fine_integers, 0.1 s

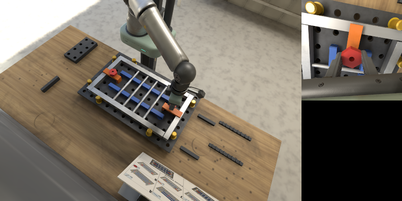R 438 478 124, 0 0 -100, 96 27 0, 37. Base. Camera 829 557 807, -44 -22 -87, -55 83 7
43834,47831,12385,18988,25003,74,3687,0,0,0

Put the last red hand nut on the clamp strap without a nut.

43986,47715,12185,18946,24949,-214,2700,0,10,0
